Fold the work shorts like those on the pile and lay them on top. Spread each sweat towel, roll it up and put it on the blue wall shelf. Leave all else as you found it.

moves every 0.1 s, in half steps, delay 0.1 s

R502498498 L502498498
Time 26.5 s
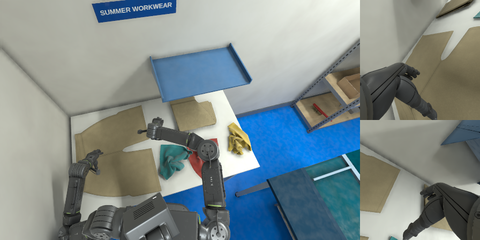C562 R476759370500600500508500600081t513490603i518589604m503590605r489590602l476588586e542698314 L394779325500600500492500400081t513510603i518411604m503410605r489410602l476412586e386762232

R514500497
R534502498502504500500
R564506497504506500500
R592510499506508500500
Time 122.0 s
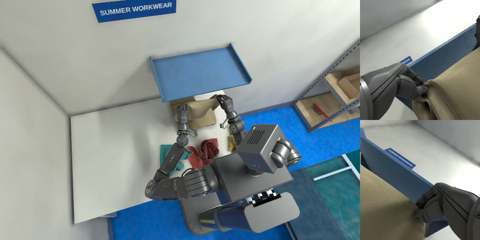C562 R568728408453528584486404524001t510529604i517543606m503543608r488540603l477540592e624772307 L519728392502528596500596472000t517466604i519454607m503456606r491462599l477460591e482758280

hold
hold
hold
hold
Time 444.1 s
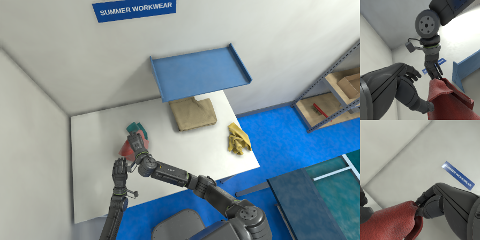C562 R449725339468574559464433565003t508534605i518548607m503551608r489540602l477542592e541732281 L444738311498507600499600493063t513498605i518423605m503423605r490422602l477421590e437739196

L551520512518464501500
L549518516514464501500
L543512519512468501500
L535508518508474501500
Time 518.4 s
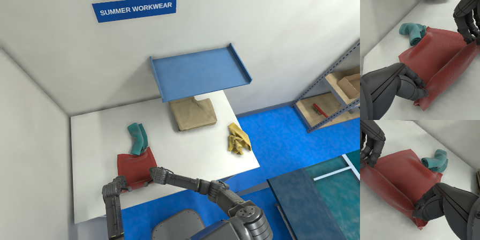C562 R473793305494595469463527589003t512527606i517543606m504543605r489540603l477540592e558739278 L433793293513596474516473405003t514472606i518456606m503457605r489461602l476461592e449743210

R497518516 L497518514e483488519
L498512506500500500500e485492511
hold
R502502500
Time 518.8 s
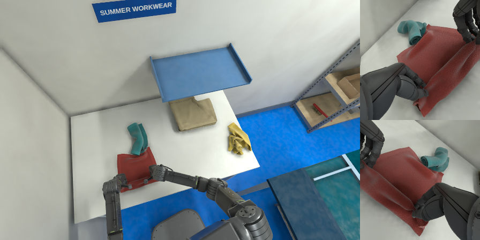C562 R472796307494595468463527589003t512527606i517543606m503543605r489540603l477540592e557738279 L433795295513596474516472405003t514472606i518456606m503457605r489461602l476461592e446741212

hold
hold
R500500504t502520493i500492497m500498499r500501500l499502500 L500500504502500500500t500482494i499507497m501502499r500498501l499497500
R499500508504500502500t501506497i501505500m500509500r500508500l497511502 L499500510504500502500t499495497i499495500m500492501r499488502l497487502
R497500510t501490499i500518501m500519501r499521501l498521501 L499500512t499511499i499482500m500481501r498476502l498477501
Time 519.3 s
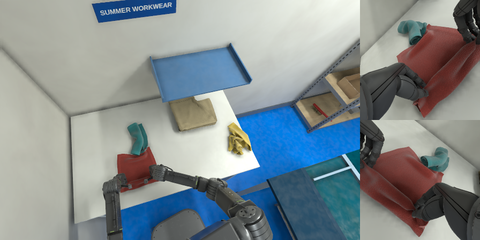C562 R472796307494595469463527589005t513528606i518545606m503545605r489542603l476543592e556738279 L432795296513596475516473405004t514471605i518454606m503455605r489458603l475456593e446741212

R497500510506498502500t500484499i499520500m500522501r500523501l500522500 L499500510506500502500t499517499i499480499m500479500r500476500l501478500
R497500510506498502500t500482499i499519498m500516500r501515499l502518498 L501500510506500502500t499518499i500482498m500484499
R497498510506500502500t500491499i500510498m500507499r501509498 L501498510506500502500t499509499i500491499r502492498l501493499
R497498508506500502500t500497500i500504500 L499498510506500502500t500503500i500497500m500498500r501497499l501495499
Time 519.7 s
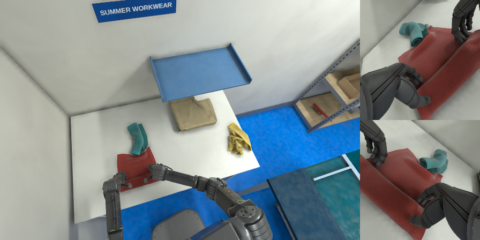C562 R471796310494596472462524590042t513512604i517566605m503567605r489564602l476567592e556738280 L432796298512597478516476404042t513488604i518433605m503433605r489434603l476435593e447741213

R497498510506500500500l501502500 L499498510506500502500
R497498510508500499500i500499500 L499498512506500504500l501498499
R497498510r500501500 L499498512506500504500
R497498510506500502500 L499498512506500502500
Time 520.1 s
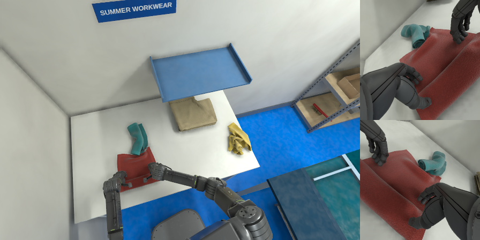C562 R470796312494597476462520590043t513511605i517566605m503567605r489567602l477569592e555737280 L432796300510598481516480403042t513488604i518433605m503433605r489433602l477431592e447741214

R497498512506500502500 L499498512506500502500
R497498510508498501500 L499498510506500502500
R499498508 L499498508506500502500
hold
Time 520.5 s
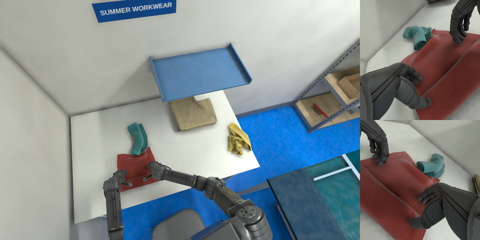C562 R470796314493598479462517591043t513511605i517566605m503567605r489567602l477569592e554737280 L431796302510598484517483403042t513488604i518433605m503433605r489433602l477431592e447741214

hold
R502498502502500500500 L502498500
hold
hold
R500500498
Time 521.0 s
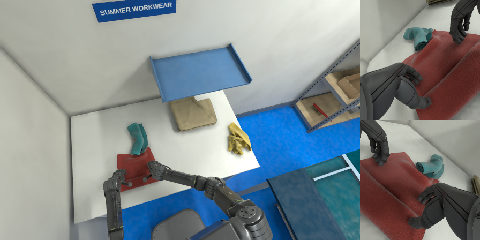C562 R470796314493598480462516591043t513511605i517566605m503567605r489567602l477569592e554737280 L431796303510598485517484403042t513488604i518433605m503433605r489433602l477431592e447741214

hold
hold
R504488496504500500500 L502488496504500502500
R507478489508500499500 L503480490506500504500
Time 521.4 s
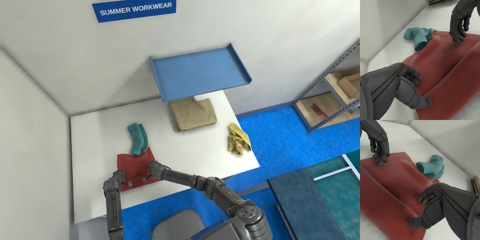C562 R469796314493598481462516591043t513511605i517566605m503567605r489567602l477569592e554737280 L431795303510599486517484403042t513488604i518433605m503433605r489433602l477431592e447741214

R512476475510500499500 L506476473508500505500
R515478461512500499500 L511478457510502505500
R520486448510500501500 L514484445
R522492442508500501500 L516492441506500502500
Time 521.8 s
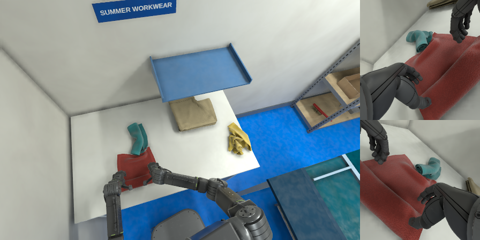C562 R472792309494599487462510592043t513511605i517566605m503567605r489567602l477569592e558739278 L432792297507599491516490402042t513488604i518433605m503433605r489433602l477431592e448743205

R522500442508500503500 L516498441508500501500
R518506447510500503500e528514476 L516506445510500501500
R515524459517500507500e524512474 L513524457518500503500
R510538473521500509500 L508540471522500504500
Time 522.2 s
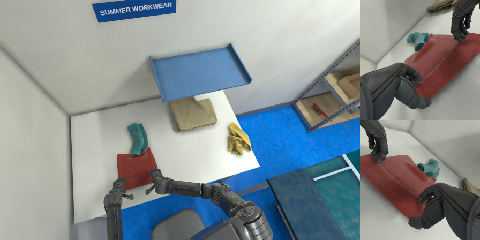C562 R475793301491599493462503592043t513511605i517566605m503567605r489567602l477569592e563742273 L434793289506600497517496401042t513488604i518433605m503433605r489433602l477431592e449744194

R507542483523500510500 L505542484524500504500
R503534490521500509500 L503534490522500504500
R504520494 L502520494516500503500
hold
